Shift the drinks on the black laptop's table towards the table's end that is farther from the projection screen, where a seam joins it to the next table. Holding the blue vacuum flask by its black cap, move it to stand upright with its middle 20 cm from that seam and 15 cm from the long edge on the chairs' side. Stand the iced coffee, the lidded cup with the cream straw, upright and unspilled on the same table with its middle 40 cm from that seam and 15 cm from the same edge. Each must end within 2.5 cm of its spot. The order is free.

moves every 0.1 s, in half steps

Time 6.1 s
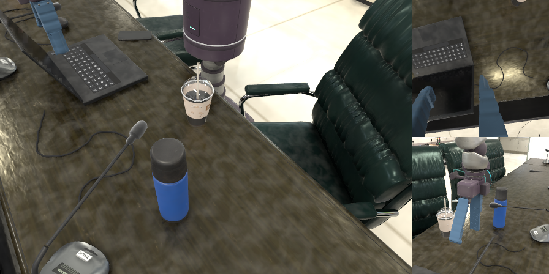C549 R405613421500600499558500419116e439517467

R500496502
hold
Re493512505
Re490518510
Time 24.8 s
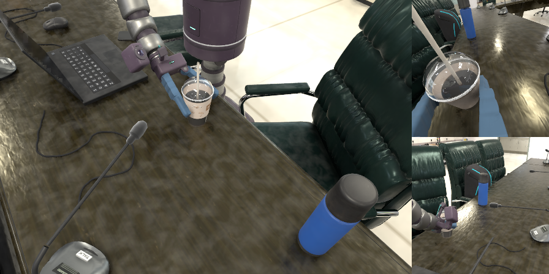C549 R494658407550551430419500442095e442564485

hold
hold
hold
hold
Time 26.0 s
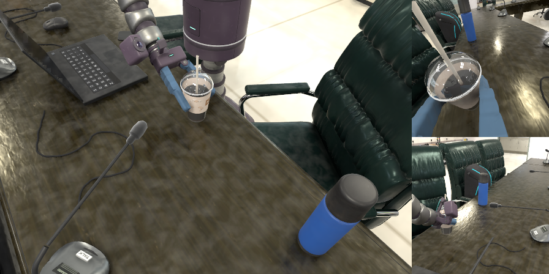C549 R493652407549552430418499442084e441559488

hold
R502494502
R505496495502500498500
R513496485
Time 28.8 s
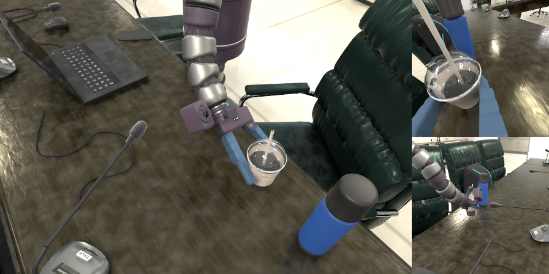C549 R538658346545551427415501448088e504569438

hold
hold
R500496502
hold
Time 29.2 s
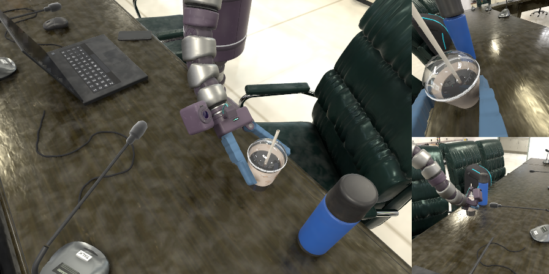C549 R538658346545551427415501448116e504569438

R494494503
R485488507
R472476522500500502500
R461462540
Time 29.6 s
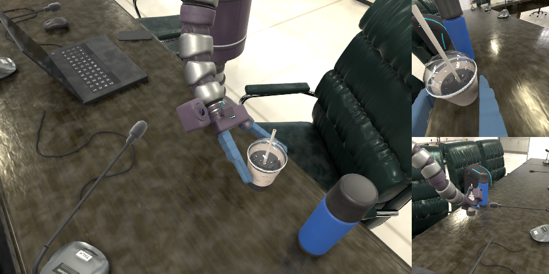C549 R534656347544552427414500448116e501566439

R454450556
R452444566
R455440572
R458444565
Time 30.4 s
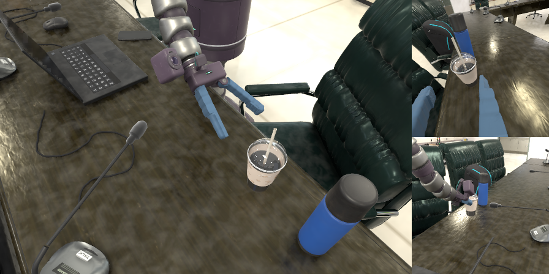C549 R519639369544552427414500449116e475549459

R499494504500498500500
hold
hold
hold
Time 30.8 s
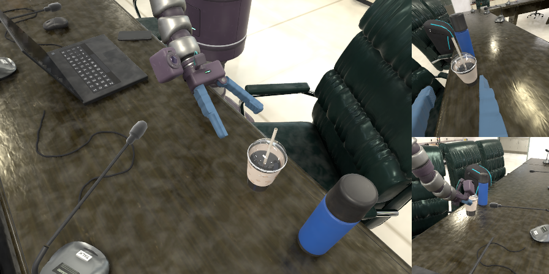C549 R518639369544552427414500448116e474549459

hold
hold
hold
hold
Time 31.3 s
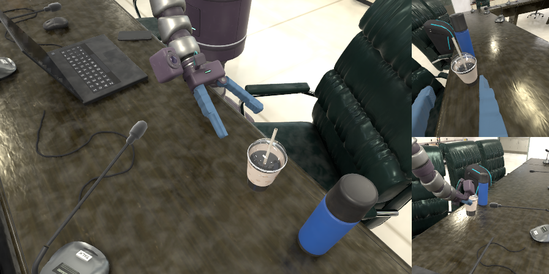C549 R518639369544552427415500448116e474549459

done
